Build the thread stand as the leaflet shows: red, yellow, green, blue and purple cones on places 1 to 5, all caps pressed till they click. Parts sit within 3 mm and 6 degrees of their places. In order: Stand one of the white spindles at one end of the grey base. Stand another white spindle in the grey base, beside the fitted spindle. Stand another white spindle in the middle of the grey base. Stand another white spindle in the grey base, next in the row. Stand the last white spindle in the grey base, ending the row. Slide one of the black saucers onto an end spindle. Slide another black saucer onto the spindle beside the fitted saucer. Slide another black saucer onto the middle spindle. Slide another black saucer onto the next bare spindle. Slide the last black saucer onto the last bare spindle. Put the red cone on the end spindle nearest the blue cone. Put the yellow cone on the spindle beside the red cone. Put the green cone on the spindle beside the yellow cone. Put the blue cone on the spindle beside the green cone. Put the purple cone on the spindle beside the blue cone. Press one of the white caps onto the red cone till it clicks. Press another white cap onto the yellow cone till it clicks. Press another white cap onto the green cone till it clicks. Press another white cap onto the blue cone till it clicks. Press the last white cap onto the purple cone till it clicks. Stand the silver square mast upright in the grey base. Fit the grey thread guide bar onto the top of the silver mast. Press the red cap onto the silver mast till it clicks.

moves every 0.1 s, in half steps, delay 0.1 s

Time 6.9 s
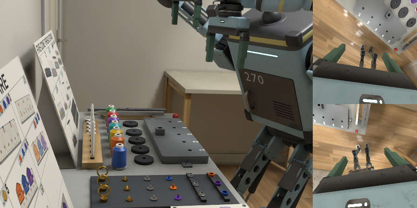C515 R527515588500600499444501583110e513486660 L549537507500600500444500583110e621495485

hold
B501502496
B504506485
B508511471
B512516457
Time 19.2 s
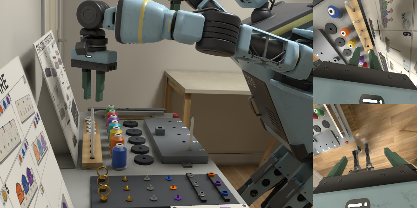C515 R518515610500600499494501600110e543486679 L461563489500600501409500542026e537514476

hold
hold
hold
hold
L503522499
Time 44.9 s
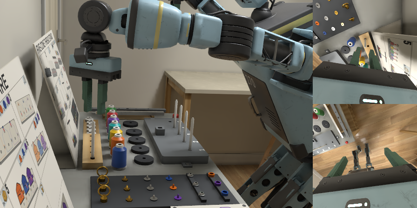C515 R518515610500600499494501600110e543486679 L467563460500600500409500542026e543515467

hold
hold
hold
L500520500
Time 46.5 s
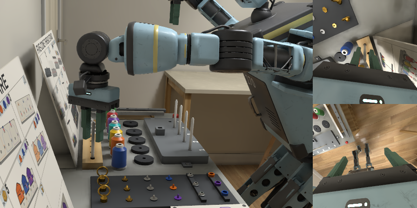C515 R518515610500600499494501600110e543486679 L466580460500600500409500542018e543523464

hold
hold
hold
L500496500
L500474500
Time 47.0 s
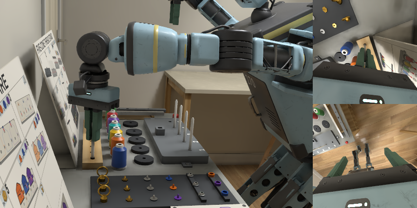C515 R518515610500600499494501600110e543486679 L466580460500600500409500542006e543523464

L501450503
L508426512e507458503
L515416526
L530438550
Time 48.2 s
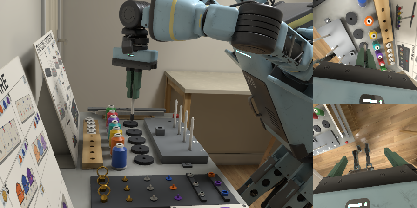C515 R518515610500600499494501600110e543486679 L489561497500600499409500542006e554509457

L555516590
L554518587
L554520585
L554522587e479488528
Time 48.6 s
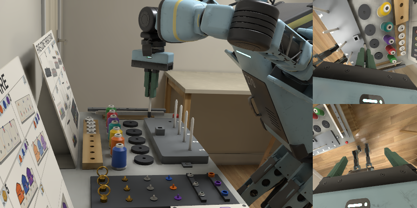C515 R518515610500600499494501600110e543486679 L502565519500600500409500542006e551507460

L554520587e476484535
L550518581
L545516572
L533512554
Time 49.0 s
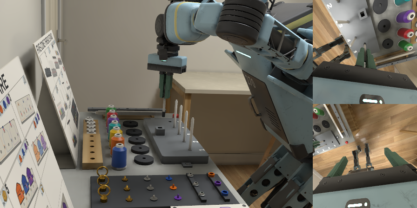C515 R518515610500600499494501600110e543486679 L512569535500600500409500542006e547505466

L522510534
L513508519
L506508511
L502504505
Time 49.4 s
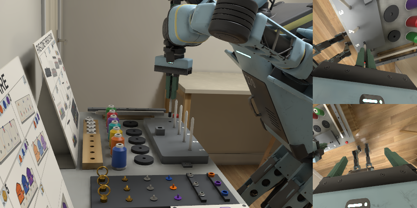C515 R518515610500600499494501600110e543486679 L516571542500600500409500542006e544505471

hold
L500500500
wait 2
L501510498499500502500
L503520499
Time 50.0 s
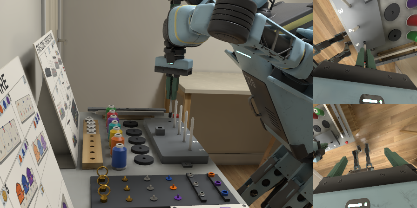C515 R518515610500600499494501600110e543486679 L516573542500600500409500542006e543505471

L503522499
L502522501
L500520500e496504505
L500518500e498498504
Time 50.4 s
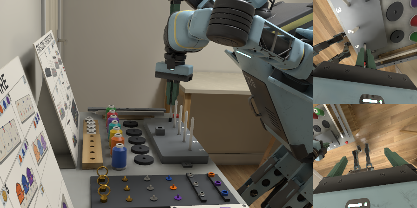C515 R518515610500600499494501600110e543486679 L517577542500600500409500542006e542507471

L500514500e497504501
L500512500
hold
hold
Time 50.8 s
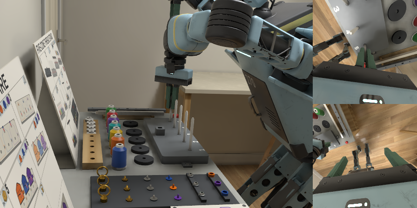C515 R518515610500600499494501600110e543485679 L517580542499600500409500542006e542508472

hold
L500502500500500500520
hold
hold
hold
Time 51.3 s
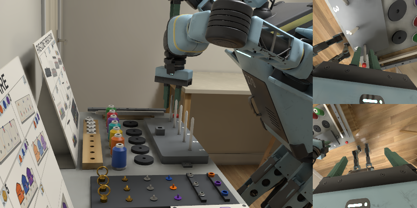C515 R518515610500600499494501600110e543486679 L517580542499600500409500542026e542508472

L499488497500500500533
L497466492
L493444477
L488430458
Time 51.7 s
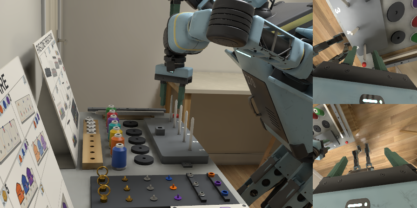C515 R518515610500600499494501600110e543486679 L516577541499600500409500542055e543507471

L482440437e542480459
L477462418
L473484407
L473498403
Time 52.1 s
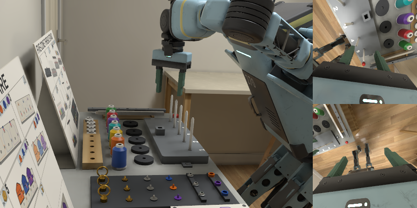C515 R518515610500600499494501600110e543486679 L513564528499600500409499542059e552504462

L473508403
L474516405e537524461
L474524405e534522467
L473528407e531524470
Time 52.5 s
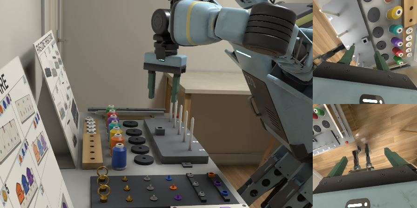C515 R518515610500600499494501600110e543486679 L507566507500600500409500542059e561510451

L473530407
L473530407
L476530411
L479526419
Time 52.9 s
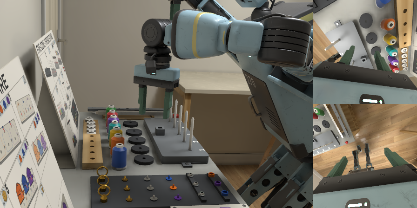C515 R518515610500600499494501600110e543485680 L502572486500600500409500542059e567515445

L483522435
L487518459
L493514477498500499500
L497510488
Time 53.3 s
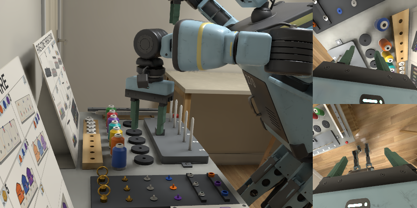C515 R518515610500600499494501600110e543485680 L498577472500600500409500542059e569519443

L498508495
hold
hold
hold
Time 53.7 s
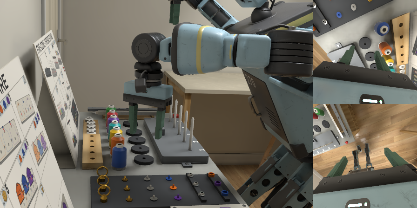C515 R518515610500600499494501600110e543485680 L497579470500600499409500542059e569520443

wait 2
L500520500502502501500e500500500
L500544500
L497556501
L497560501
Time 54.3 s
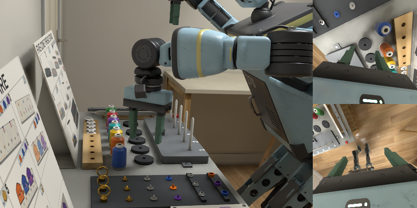C515 R518515610500600499494501600110e543486679 L497583470500600500410500543059e569521443

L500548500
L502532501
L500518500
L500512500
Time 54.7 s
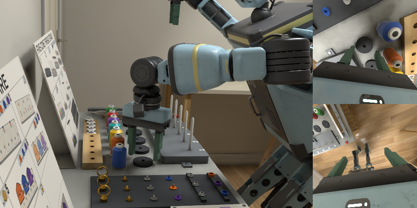C515 R518515610500600499494501600110e543486679 L497594471500600500410500543059e568524443

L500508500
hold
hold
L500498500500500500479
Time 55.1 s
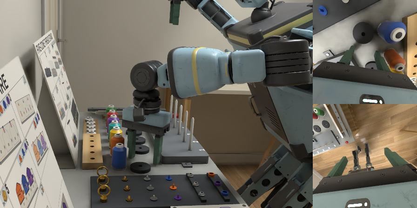C515 R518515610500600499494501600110e543486679 L497596471500600500410500543059e568525443

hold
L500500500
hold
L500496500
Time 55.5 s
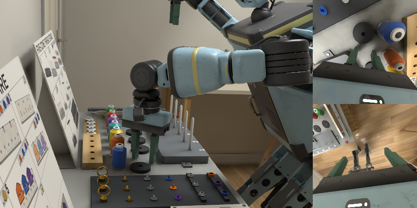C515 R518515610500600499494501600110e543486679 L497595471500600500410500543038e568525443

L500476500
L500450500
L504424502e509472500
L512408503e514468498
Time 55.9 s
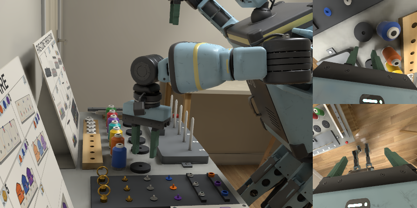C515 R518515610500600499494501600110e543486679 L497590470500600500410500543038e568524443

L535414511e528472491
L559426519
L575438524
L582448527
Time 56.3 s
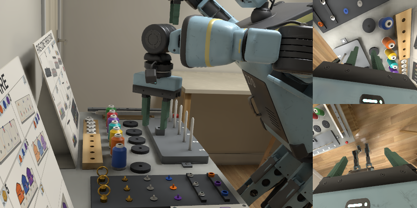C515 R518515610500600499494501600110e543486679 L505572473499600500410499543038e575518441

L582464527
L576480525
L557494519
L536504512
